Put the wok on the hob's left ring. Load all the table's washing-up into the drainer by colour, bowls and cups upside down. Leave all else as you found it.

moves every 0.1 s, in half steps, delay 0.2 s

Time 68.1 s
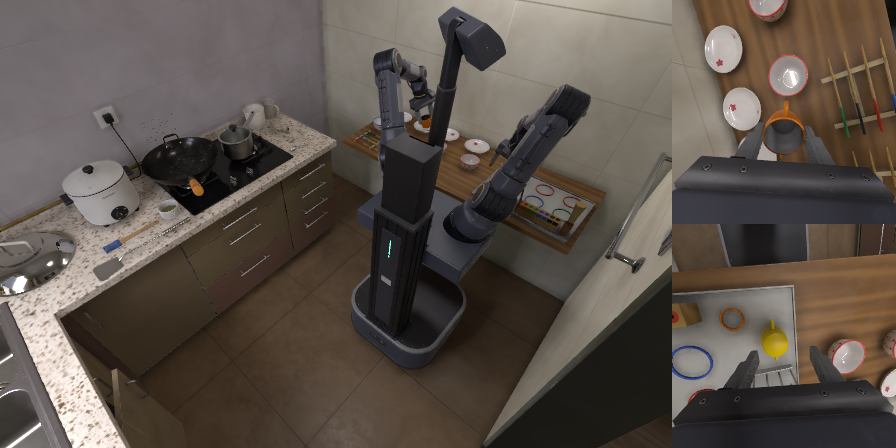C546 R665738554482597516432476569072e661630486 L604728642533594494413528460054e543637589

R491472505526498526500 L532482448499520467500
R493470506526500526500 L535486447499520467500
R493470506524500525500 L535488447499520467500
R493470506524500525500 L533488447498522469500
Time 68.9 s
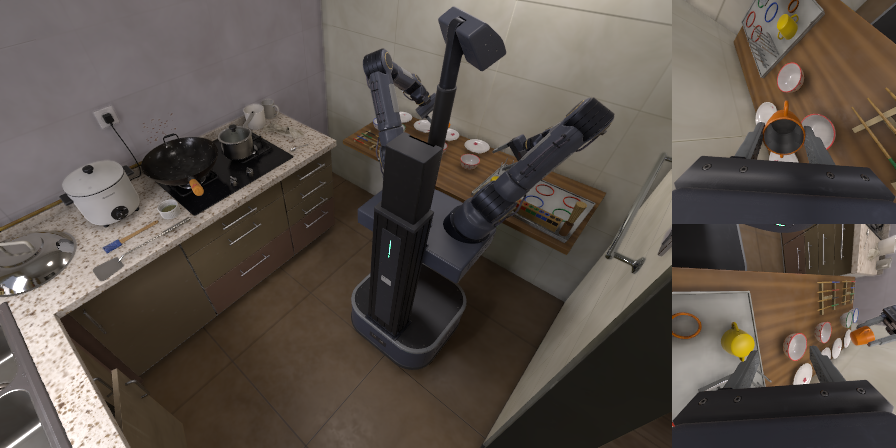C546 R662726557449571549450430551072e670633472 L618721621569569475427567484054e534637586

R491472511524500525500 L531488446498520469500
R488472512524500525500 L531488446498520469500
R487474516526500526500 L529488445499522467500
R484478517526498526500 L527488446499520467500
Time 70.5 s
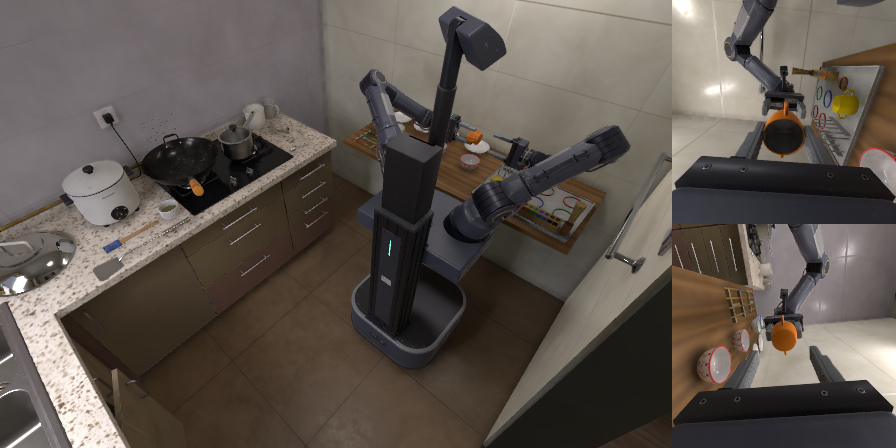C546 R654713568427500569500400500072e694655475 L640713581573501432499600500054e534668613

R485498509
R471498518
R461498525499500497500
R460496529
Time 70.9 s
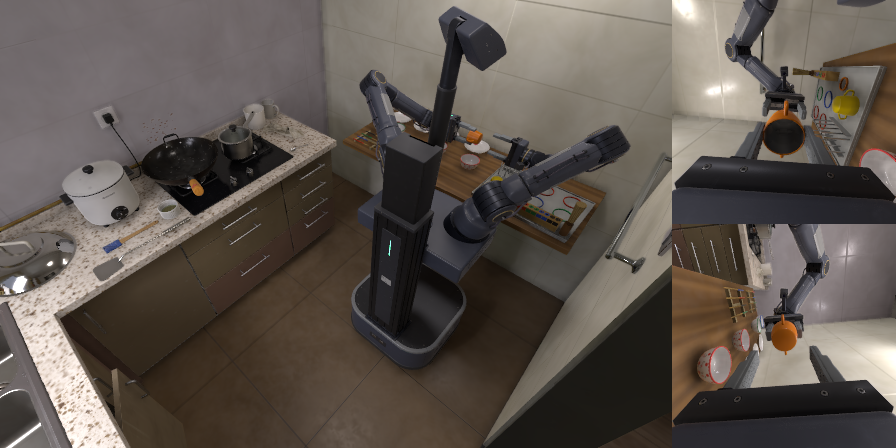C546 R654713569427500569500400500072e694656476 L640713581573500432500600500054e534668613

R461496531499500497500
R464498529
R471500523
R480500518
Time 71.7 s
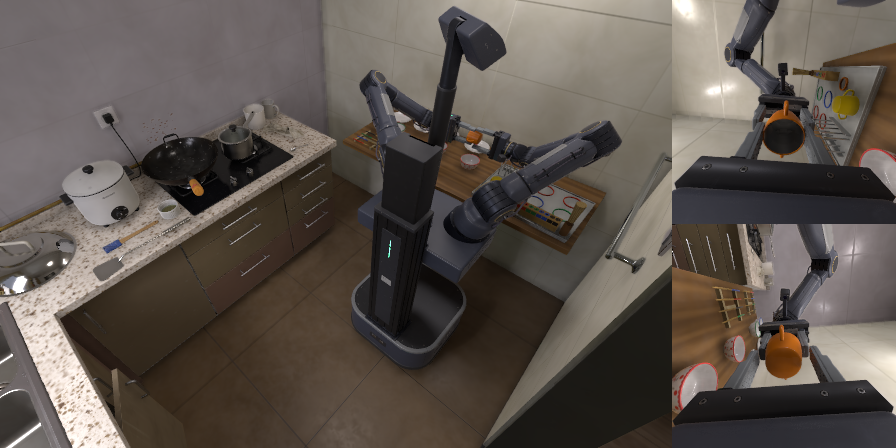C546 R641713580427502568499400501072e694657485 L640713581573500432500600500054e534668613

hold
R499498497
hold
hold
hold
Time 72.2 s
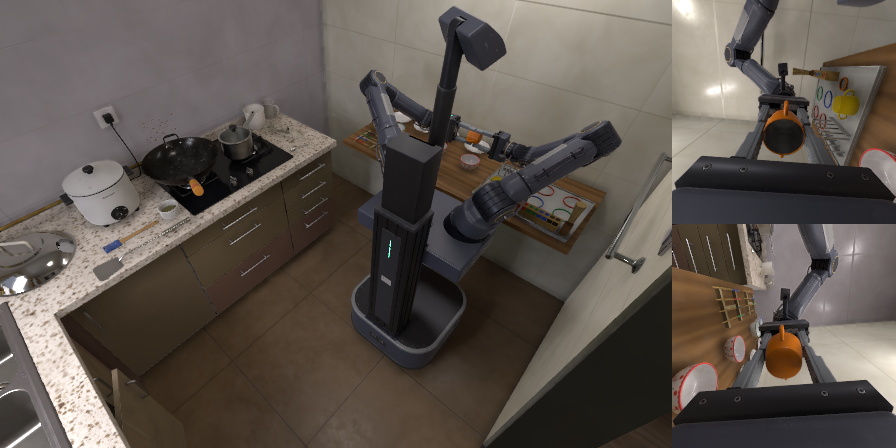C546 R641713580427502568499400501050e694657485 L640713581573500432500600500054e534668613

hold
R499498497500500500493
R499498497500500500504
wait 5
L498498499502500501520
hold
hold
hold
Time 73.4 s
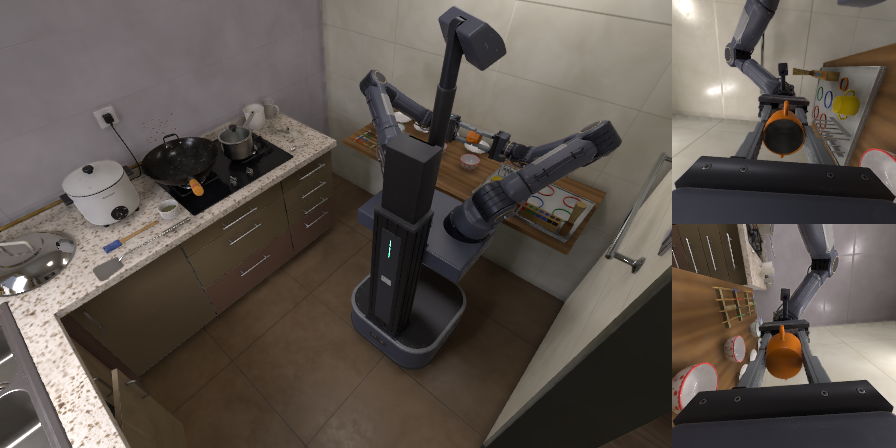C546 R640713580427502568499400501049e694657485 L640713581573500432500600500054e534668613

hold
hold
R508500492498500499500 L488500508
R522500479494500493500 L470500526
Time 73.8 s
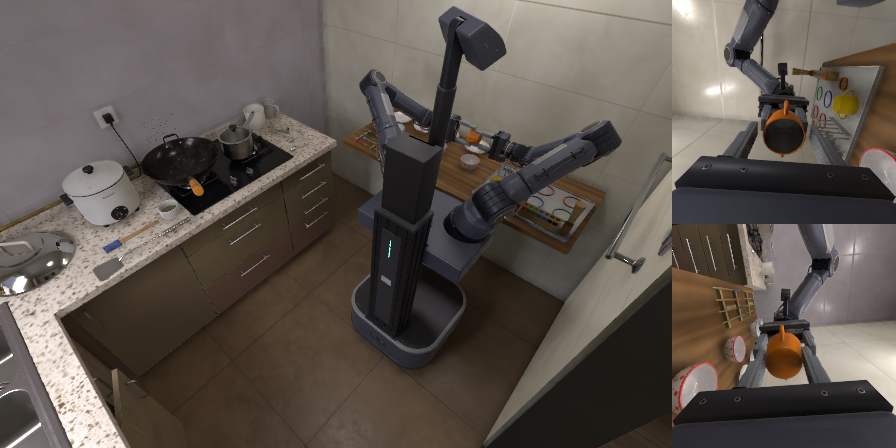C546 R641713580427502568499400501049e694657485 L640713581573500432500600500074e534668613

R531502467488500486500 L459502535500498506500
R532506464482502482500 L466504529497496518500
R532508464477502477500 L477508519497494529460
R534508460475500472500 L483510515496492535460
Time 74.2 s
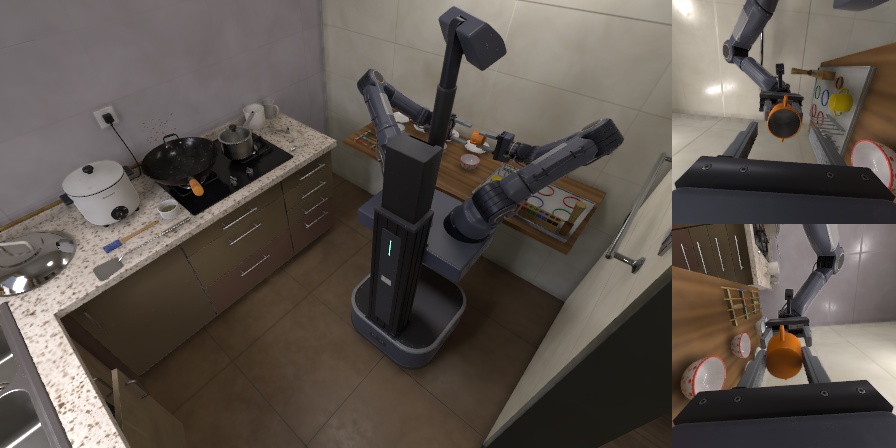C546 R644713577427507568495400504049e691653481 L636713585573501432499600500074e530666611

R533508457475500472500 L489514506498490536460
R534508455474500474500 L497518497500490537500
R532508455474500474500 L506520492503490536500
R530506454475500472500 L509518489504490536462
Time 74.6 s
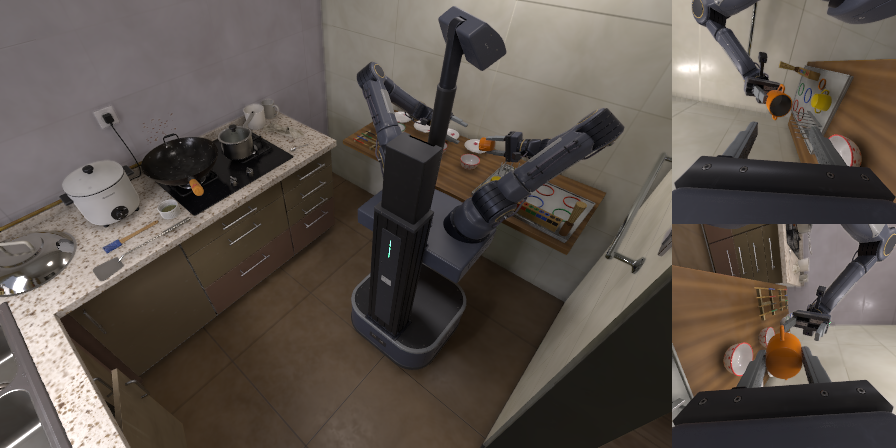C546 R652716568432535565475406524049e680641474 L631716590575518436474596497074e531656604

R526506452475502472500 L512516488504488536500
R523506449474502474500 L512514488507486535500
R522508446474500474500 L510516487508486534500
R522508446474500474500 L508518490510486534500
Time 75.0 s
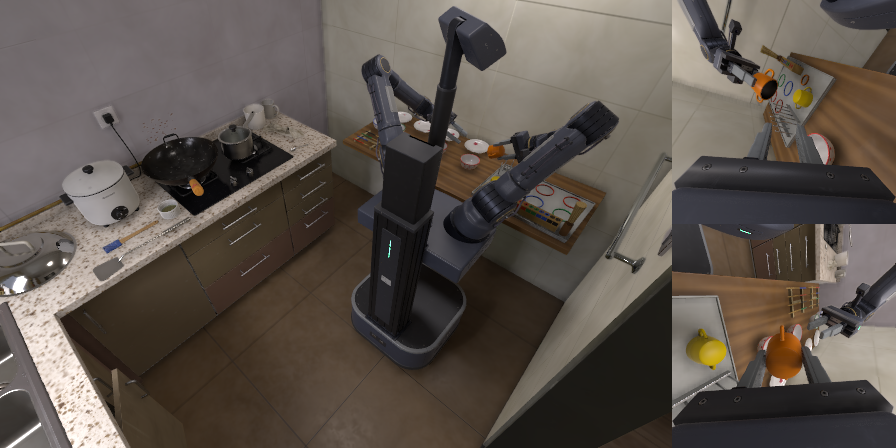C546 R658717559440556557460417540049e669633469 L632720588572537442452588496034e535646598

R520510447474500474500 L508520492510484532500
R520514447475500472500 L509520493510482532500
R519522449475500472500 L507522494511482531500
R517530453474500474500 L506522496514482530500
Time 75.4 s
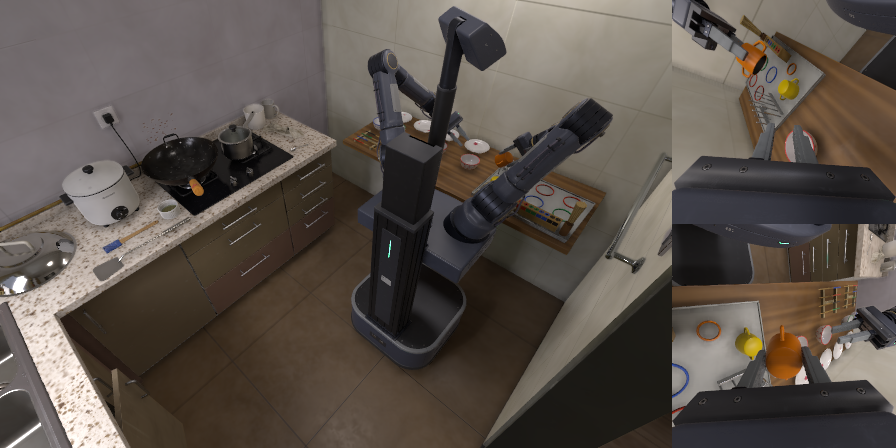C546 R663720546456579543445438556049e661629464 L635724586565561454430571494026e541639591

R514538460474500474500 L505522498514480530500
R512544466475500472500 L504520500512478529500
R511548474475502472500 L502522501513476527500
R510548480475502472500 L501522503513476527500
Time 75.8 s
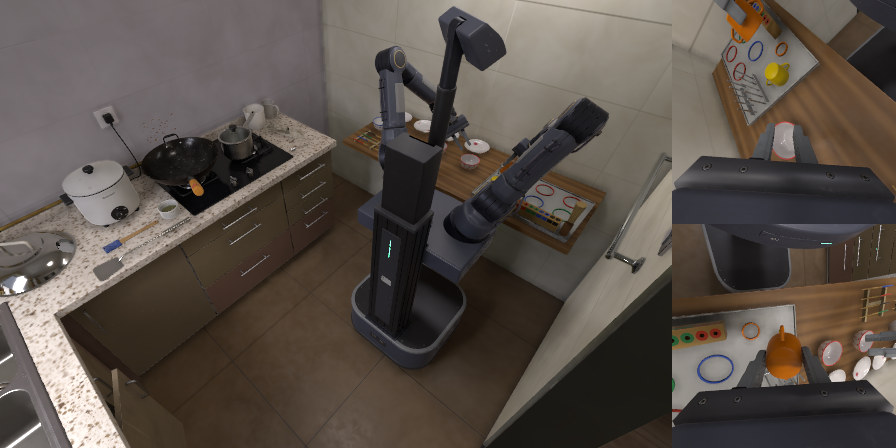C546 R667726536473593526435463566049e657627462 L637730585554578469417554489026e547634585

R509548484476500475500 L501522503513474525500
R505544489479500478500 L500522504514474523500
R503544493483500482500 L498520504514472523500
R500546496 L498518504514472523500
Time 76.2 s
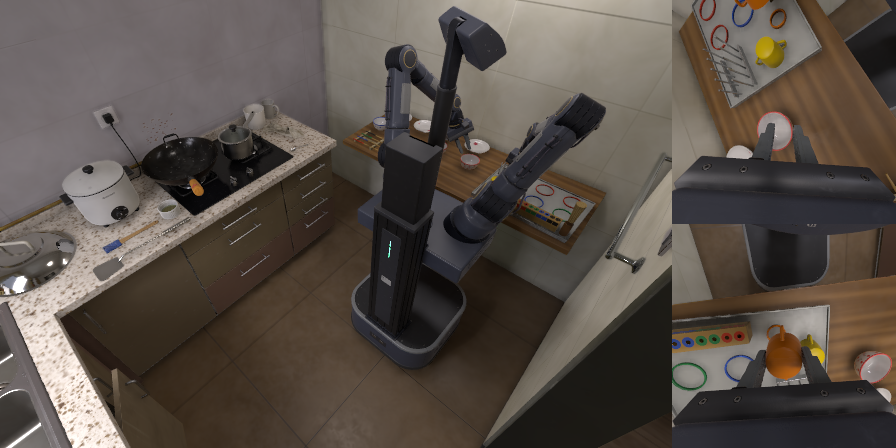C546 R669736532490599510431486571049e659628470 L637734586543589483411540480026e556630578

R499538497 L499518502513472521500
R498516499 L500516504510474517500
R498502499 L498516504510478513500
L498520504509482510500
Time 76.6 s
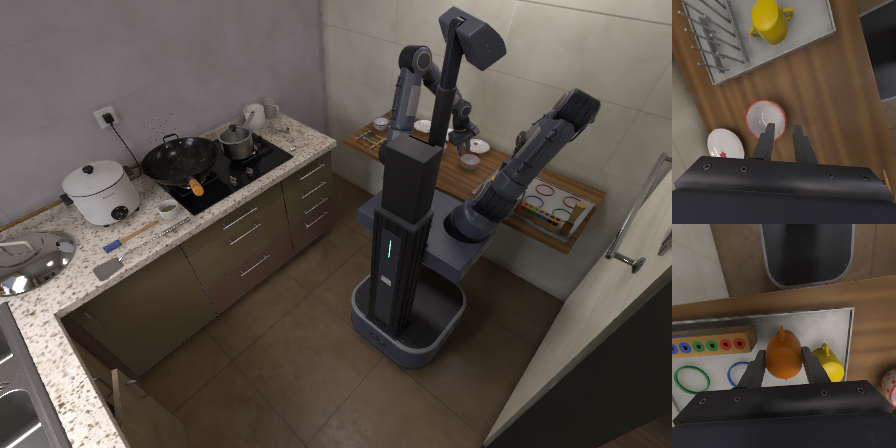C546 R670747531500600500430500571049e662629480 L637739587527596502411526463026e567628570

L499518502504490506500
L500508500502496501500
hold
L498498499500500500500
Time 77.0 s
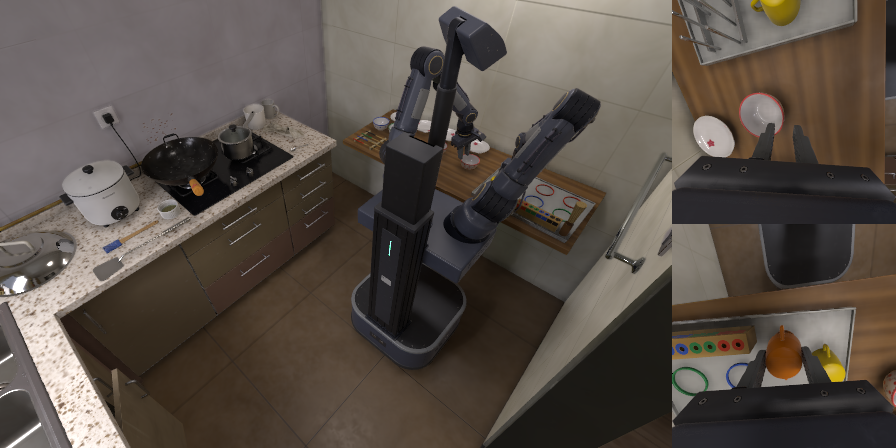C546 R670747531500600500430500571049e662630480 L638743588519598511414522453026e576628566

hold
hold
hold
hold
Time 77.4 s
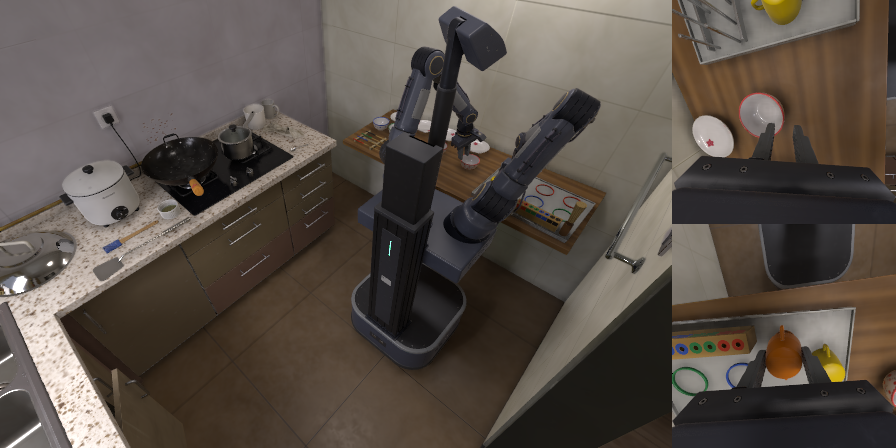C546 R670747531500600500430500571049e662630480 L638743588519598511415522453026e576628565

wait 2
R498508499 L502516501
R498518499498502499500 L506534502
R498526499 L508544506500498500500
R497526501 L508544506
R498522499 L507538505
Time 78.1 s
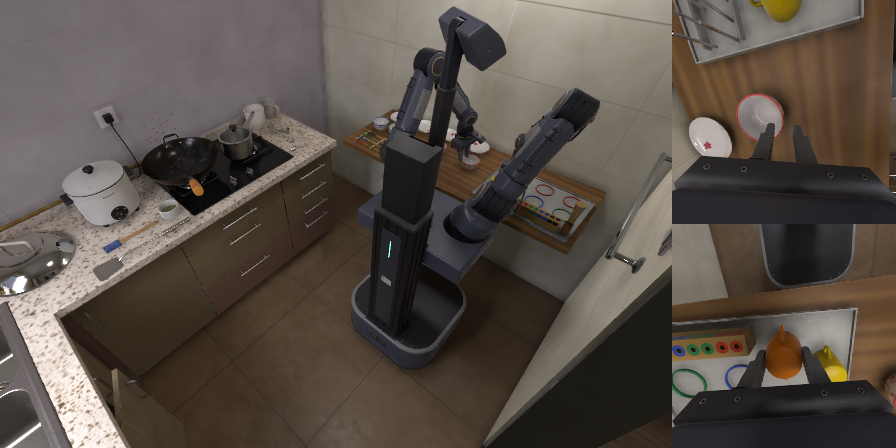C546 R670749531500600500430500572049e663630482 L638747588519598511415522453026e579630566

R498514499 L505528504501500498500
R498506499 L502514501
hold
hold
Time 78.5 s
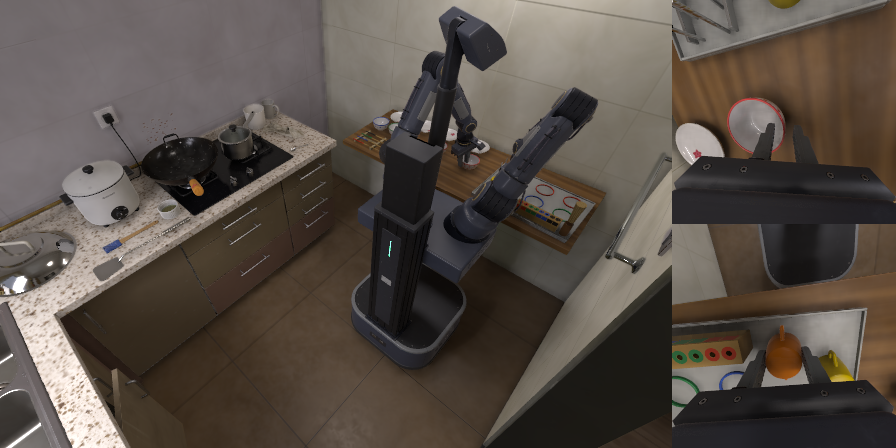C546 R670754531500600499430501572049e665632486 L640755590519598511415522452026e587634568

L500500500500500500474
hold
L498498499
hold
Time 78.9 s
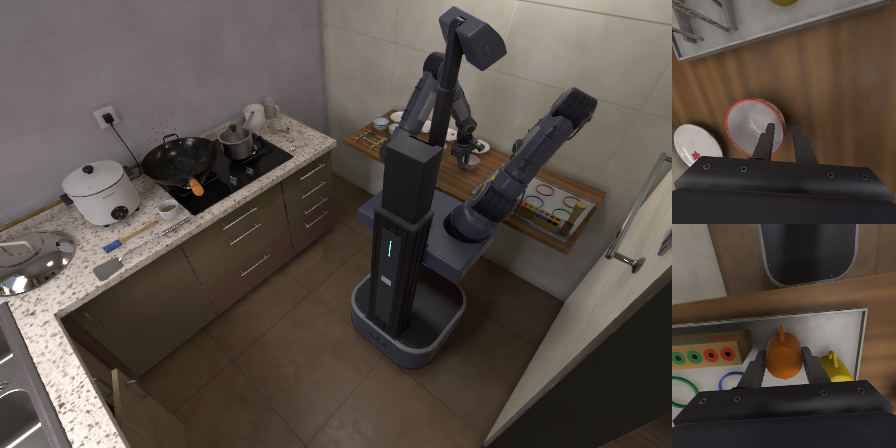C546 R670755531500600499430501572049e665632487 L640756590519597511415522452026e587634568

hold
hold
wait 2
R498500499500500500512 L499472497e475490503
R498494499 L499446497499500497500e454480501
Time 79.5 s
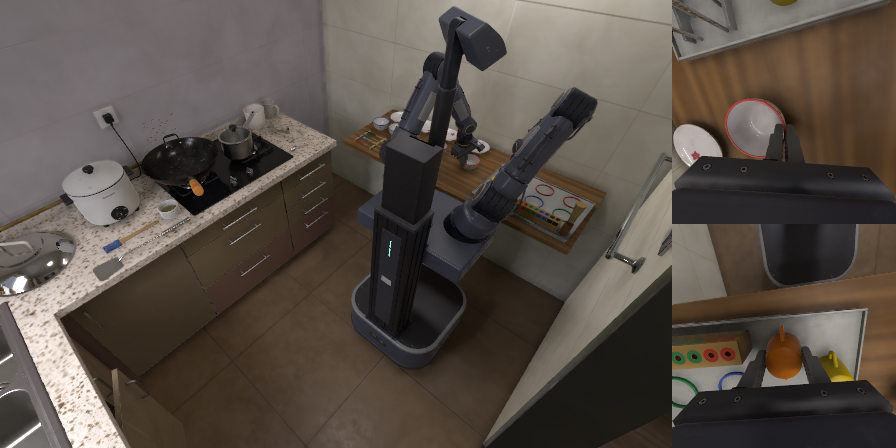C546 R670755531500600499430501572049e665632487 L640756590519597511415522452004e587634568

R498472499 L501436498494498493500
R498448499 L502442496487498490500
R497438501506500507500 L500456494480496485500
R495438502512500514540 L503466493474494479500
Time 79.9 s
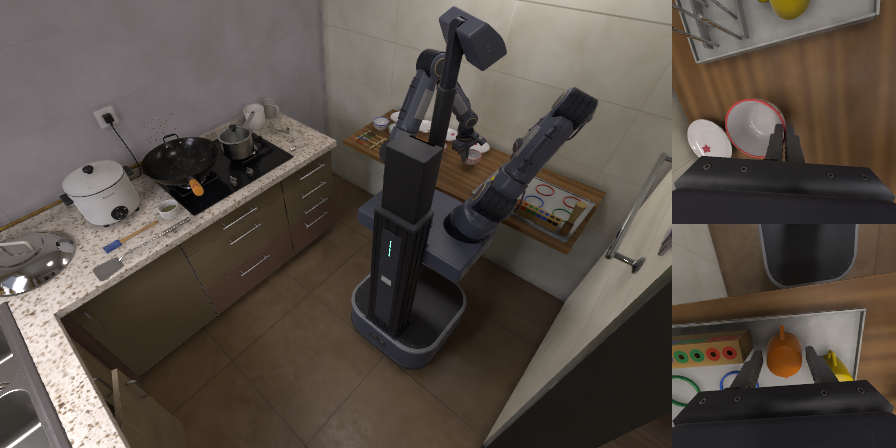C546 R670752531500600499430501572061e664631485 L640748590521597510416523451004e579631569

R494446504518500518540 L504472491472494478500
R493454506521498522528 L501472492472496478500
R493458506524498525500 L501470492472496478500
R491458507524500525500 L501470492472494478500
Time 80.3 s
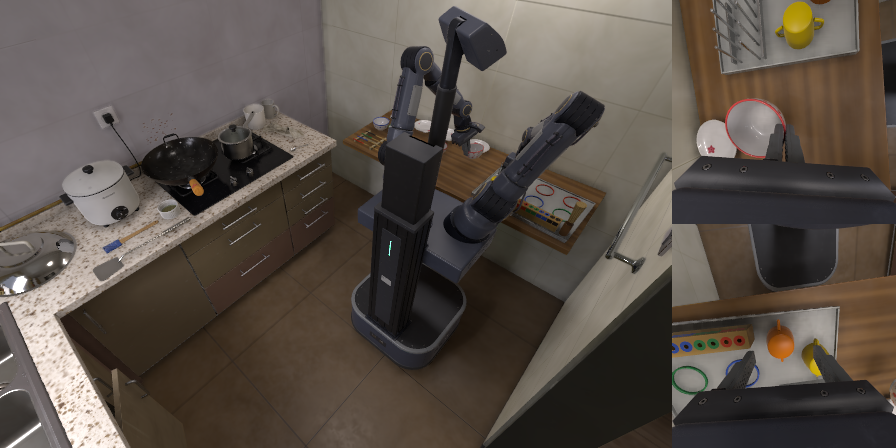C546 R669740532492599508431489571090e660628471 L641740588534594494421525444004e567631576

R491458511524500525500 L500470489472494478500
R490458513524498525500 L498470488472494478500
R489460517526498526500 L496470488473494476500
R487462521524500525500 L496470488473496476500
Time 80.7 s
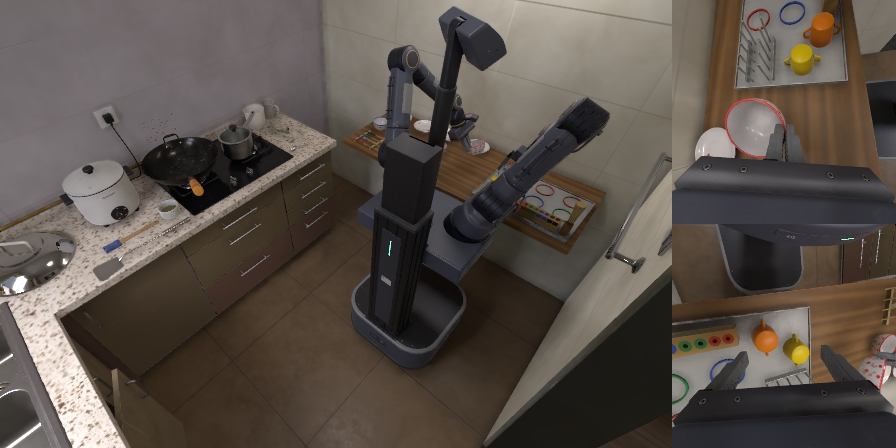C546 R668732533476594523434467568103e658628462 L642734587547586478427524437004e556633583

R485464526524500525500 L495472487472496478500
R485466531524498525500 L495472487472494478500
R484472534524498525500 L493472486472494478500
R483476536526500526500 L491472485472496478500
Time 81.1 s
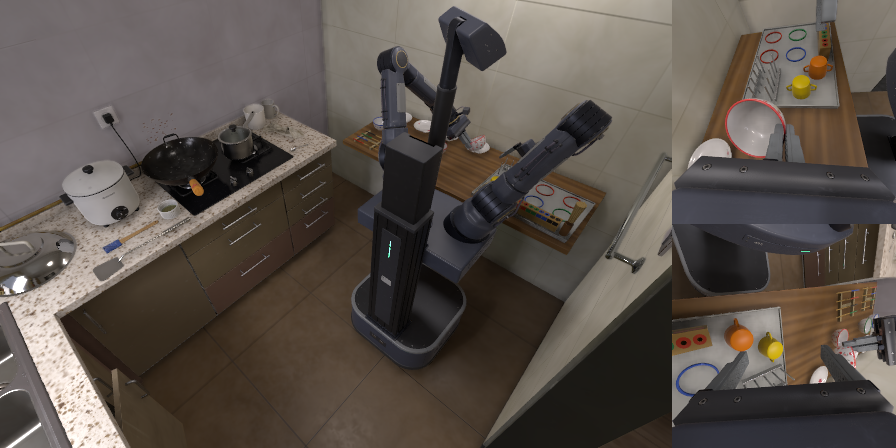C546 R665722539457580541444440557103e659628460 L641727584563568463434522428004e547636588

R482482538526500526500 L490474483472496478500
R482484538524500525500 L488474482472494478500
R482488538524498525500 L485476483472494478500e470528525
R484492539526498526500 L485478483472496478500
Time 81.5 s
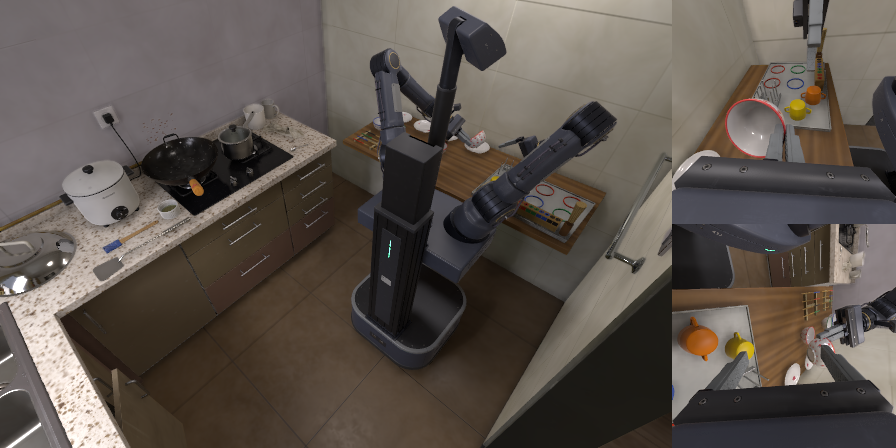C546 R662717547443561554457421543103e665631463 L639722581574548453440517422004e541640592

R484494539524500525500 L485480483472496478500
R485494537524500525500 L485480483472494478500
R483494536526500526500 L485482485474494479500
R485494535524500525500 L486486486480496481500
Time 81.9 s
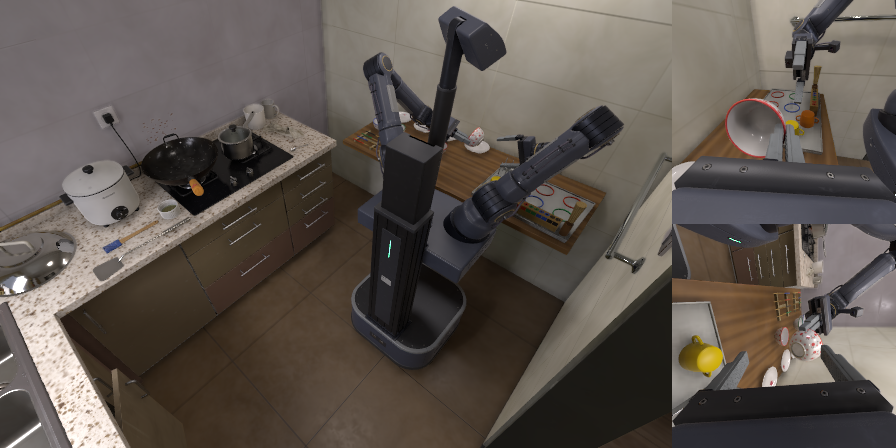C546 R659715556433539563473408527103e675637468 L636717578582525449445509417004e535645597

R486494533521500522500 L488488488483498484500
R488496530520500519500 L489492489485498489500
R491496522517500518500 L494494493492498494500
R493496517514500514500 L497498497497500497500
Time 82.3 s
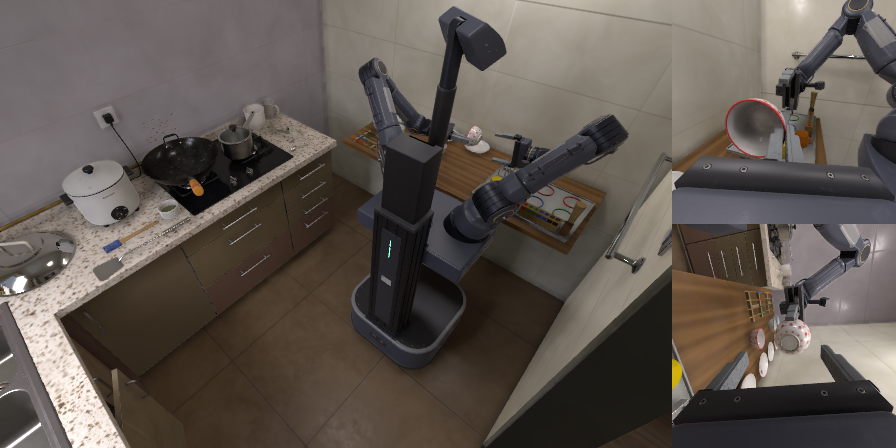C546 R656714564428514568490401510103e687647474 L634714575586504450449502414004e532652602

hold
R497498501
R498498499500500500500 L499498497
hold
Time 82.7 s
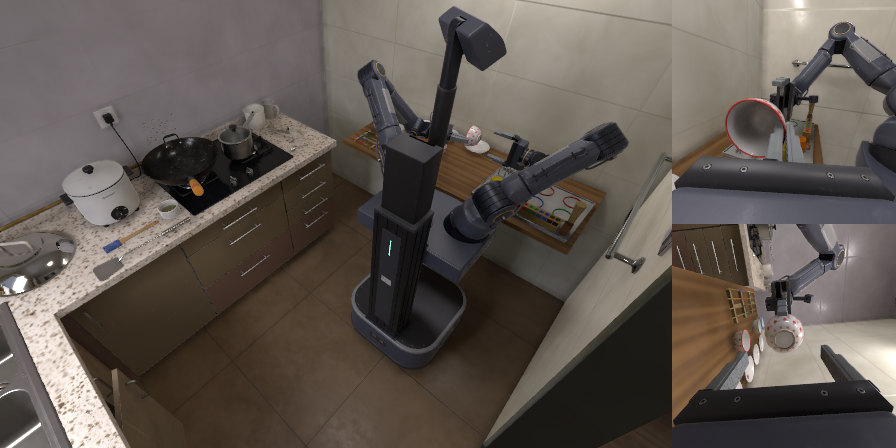C546 R654714568427500568500400500103e693654477 L633714574587500450450500413004e531654603

R496498500
R485498509500498500500
R472500521
R461500531500498500500
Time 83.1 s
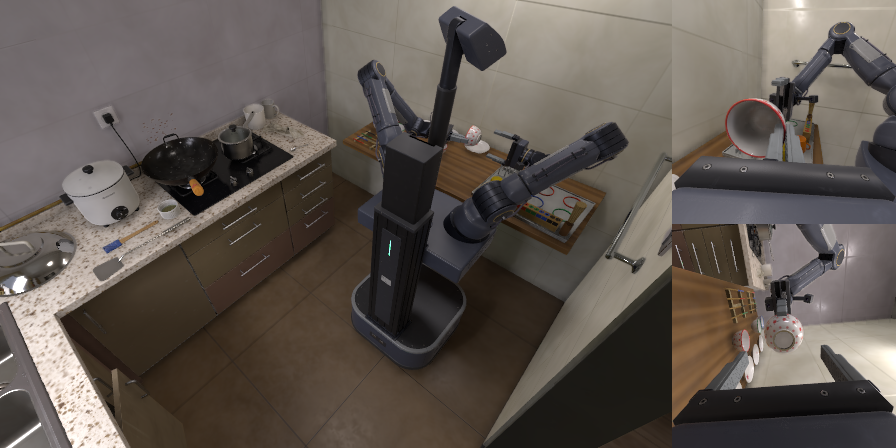C546 R654713568427500568500400500103e693654477 L633714574587500450450500413004e531654603

R454500537500498500500
R454498537
R458500534501498498500
R465500527
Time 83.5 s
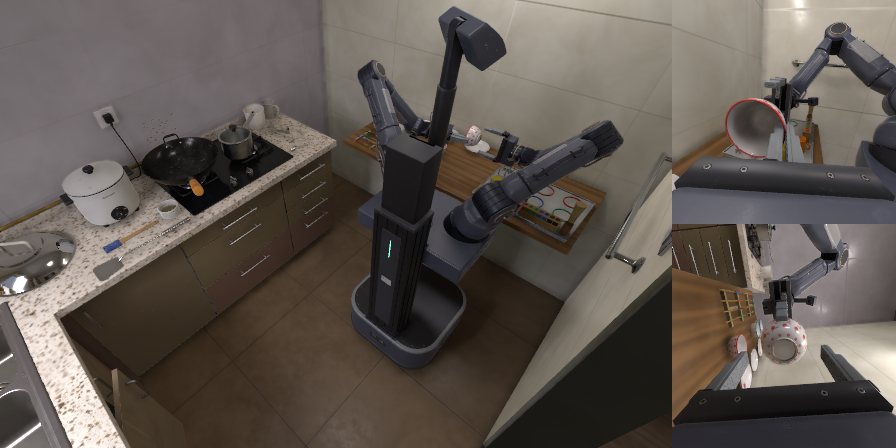C546 R647714575426500567500400500103e693656483 L633714574587500450450500413004e531654603

R475498520500500500500
R487498510
hold
hold
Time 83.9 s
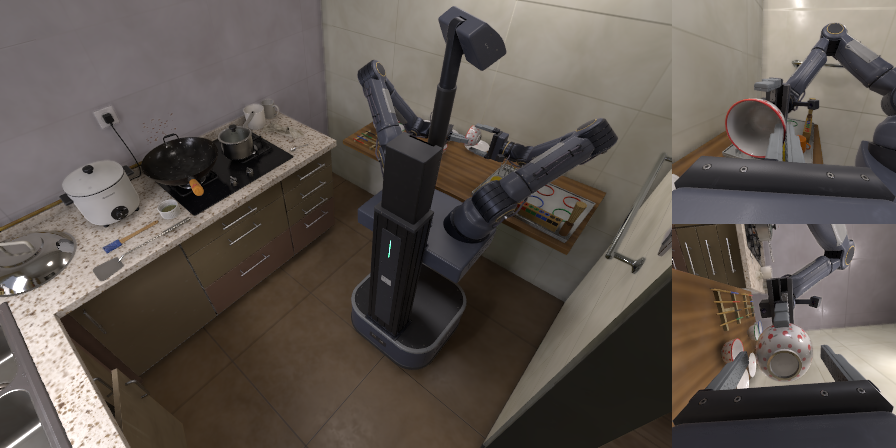C546 R639714582425500566500400500103e693658489 L633714574587500450450500413004e531654603

R499498497500500500472
hold
hold
hold
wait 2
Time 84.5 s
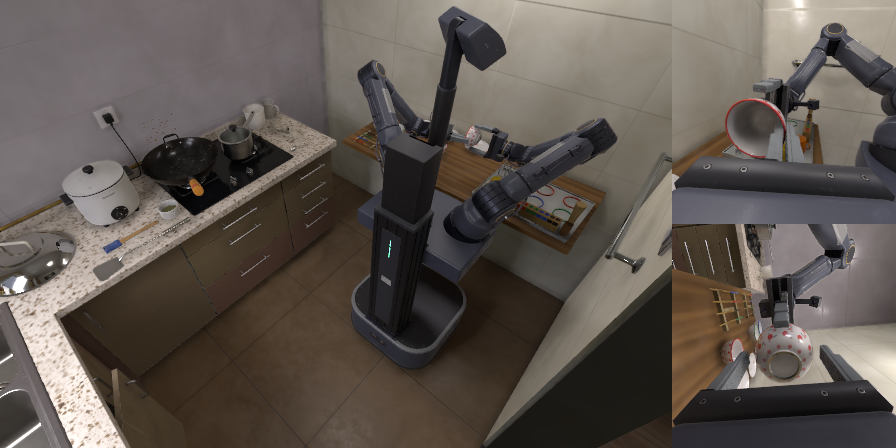C546 R639714582425500566500400500093e693658489 L633714574587500450450500413004e531654603

hold
R498500499500500500493
hold
hold
hold
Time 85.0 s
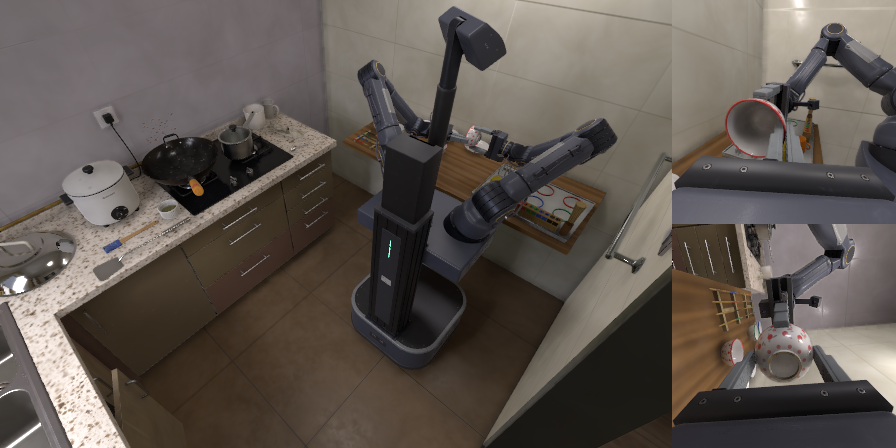C546 R639714582425500566500400500081e693658489 L633713574587500450450500413004e531654603

L499498497502500501520
hold
hold
hold
hold
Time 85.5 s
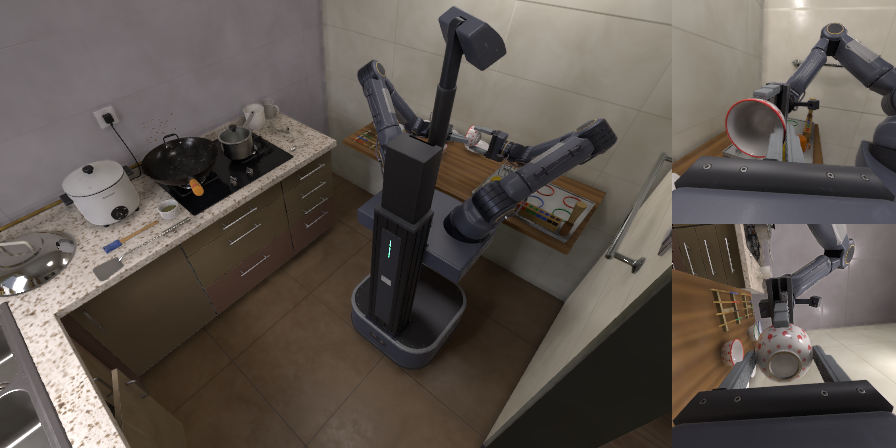C546 R639714582425500566500400500081e693658489 L633714575587500450450500413004e531654603

hold
R502498494 L496500500
R518498482497502497500 L475500513
R538500466490502492500 L454500527502500501500
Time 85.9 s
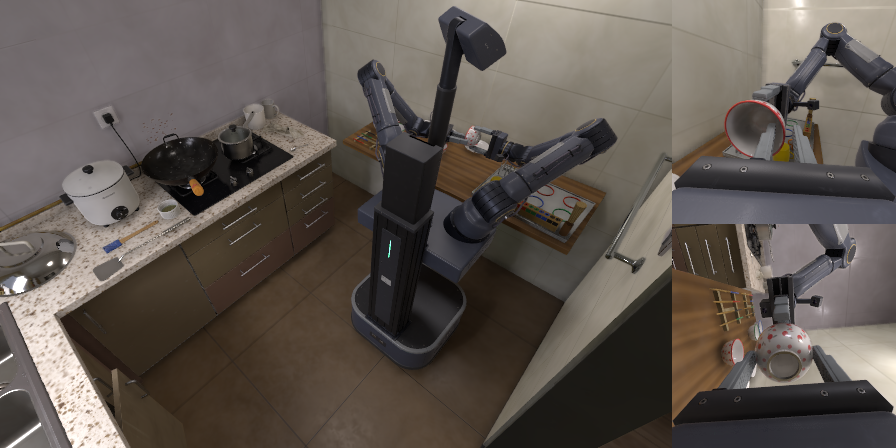C546 R639714582425500566500400500081e693658489 L633713574587500450450500413024e531654603

R554502453484504487500 L451504530509500510500
R563506448478506485500 L461508527516498520503
R570508447473506480500 L470510526522498526500
R573508448472506478500 L473512528525500530500
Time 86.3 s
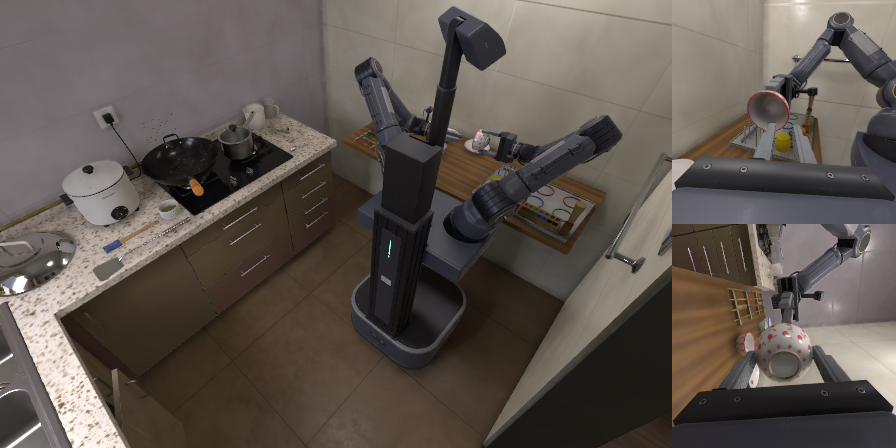C546 R648715574427512568493401509081e690652482 L624714580587507450450501413024e528650598

R576508452472506478500 L475514529525500530500
R579508455472506480500 L477514529525498528500
R583508456472506480500 L479514530525498528500
R585510457472506478500 L480514533525498530500
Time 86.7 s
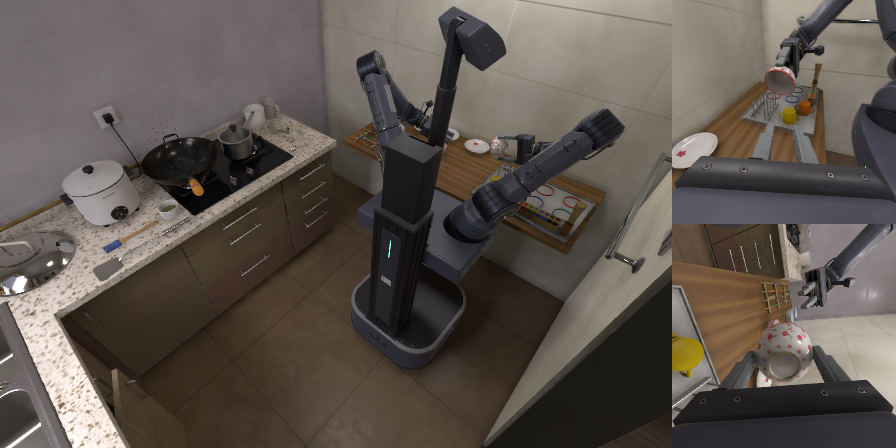C546 R664717563434536566479407530081e681642474 L619717586583533455450506413027e529639586

R585510457472508478500 L483516536525498530500
R584508459474508479500 L485516535525498530500
R582506458474506479500 L487518536525498530500
R585508457472506478500 L487518536525498530500
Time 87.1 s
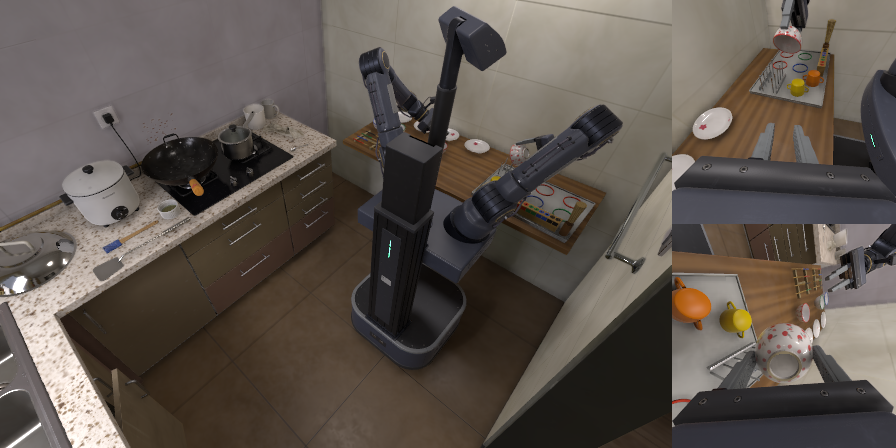C546 R682719554445559559467420550081e676637471 L615721594573558464449511414027e530633577

R585508457472508480500 L489520537525498528500
R586506455472508480500 L490524535525498530500
R586506455472506478500 L491526533525498530500
R586506455472506478500 L491528531525498530500
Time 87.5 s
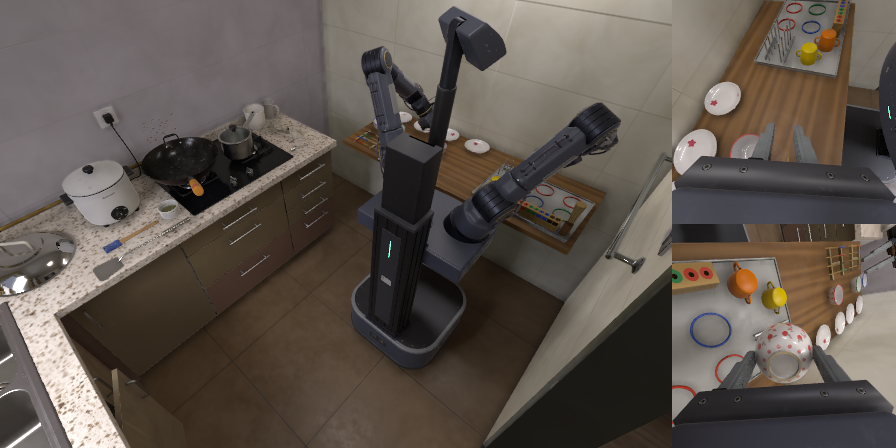C546 R701721545459578547460438567081e674636471 L612725602559578478448516416027e532631574

R585508457472506478500 L492530529525498530500
R586512455472508478500 L493532527525498530500
R580524457474508479500 L493532523525498528500
R573538459474506479500 L492532520525498528500
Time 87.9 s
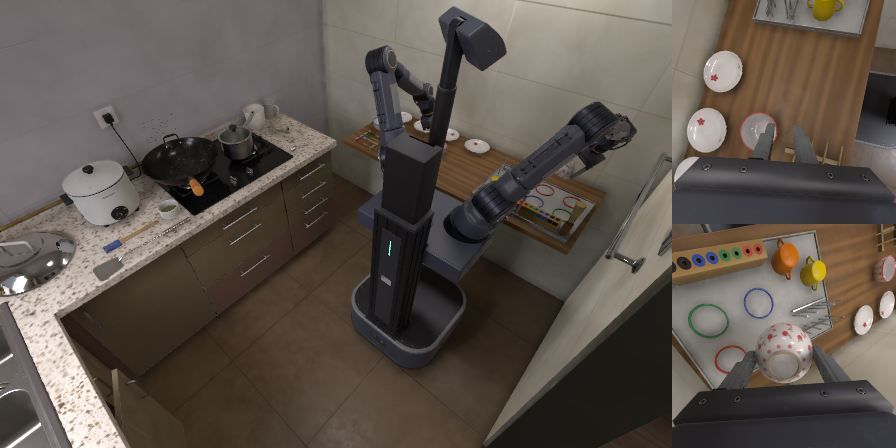C546 R720723535474592531455461580081e676637475 L611732609540591494445519419027e536630576

R562556465472506478500 L495532517523500527500
R546570473472506480500 L496530516520500525500
R527574483475506481500 L495528511516498520500
R513570490481504483500 L497524507512498512500e530508517
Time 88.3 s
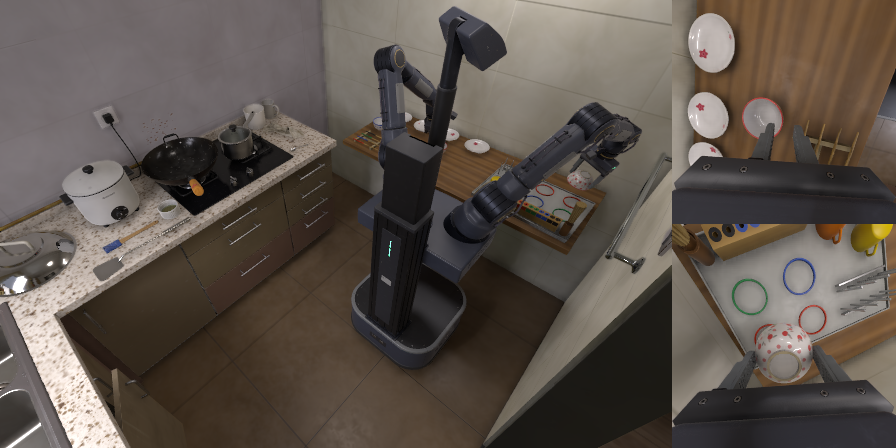C546 R735733527490599512455485588081e680641481 L610739614521597511441522422027e544631579

R502558494489502491500 L498514504e514508512
R496546498 L497504501502500501500
R496526498
R498506499 L499498497
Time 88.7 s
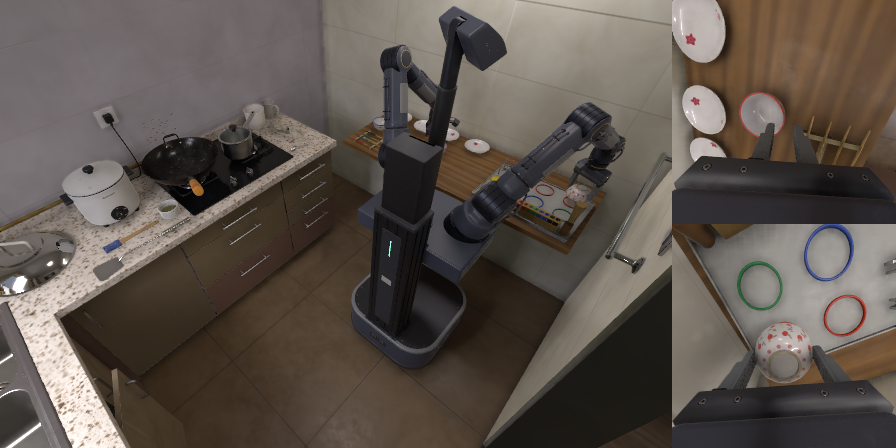C546 R738747525499600500456500590081e682645489 L610743615513597518440523423027e550632582

hold
hold
R498508499 L501516503
R497518501 L504534506
R497524501 L505544509
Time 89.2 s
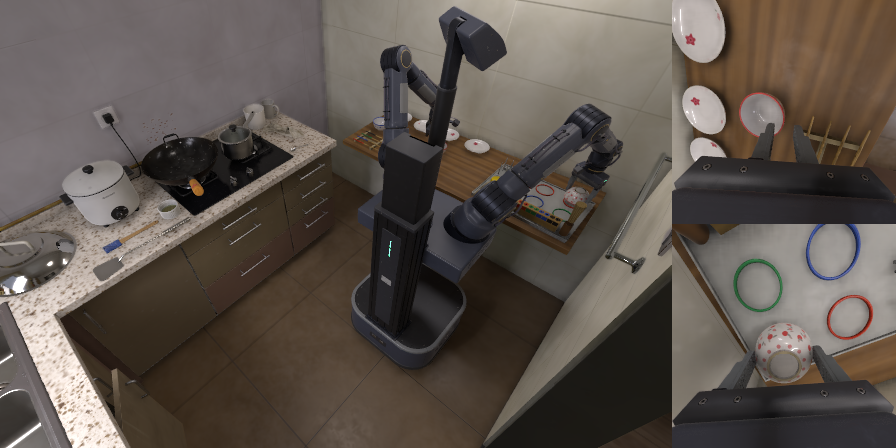C546 R738750525499600500456500590081e683647490 L610743615513597518440523423027e550632581

R498524499503502499500 L503544508
R498520499 L504538506500498500500
R498514499 L502528505
L501516503
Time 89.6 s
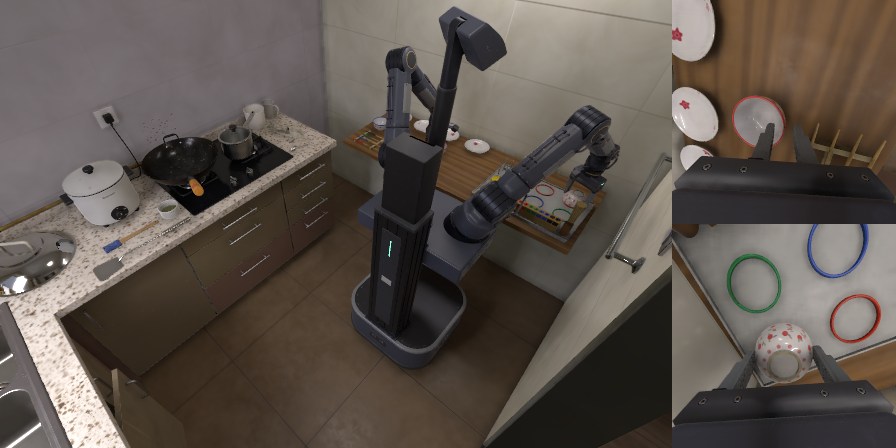C546 R738755525500600500457499590081e685649491 L611752617513597518440522423027e556635587

R498500499
R498500499
L498498499500500500474
hold
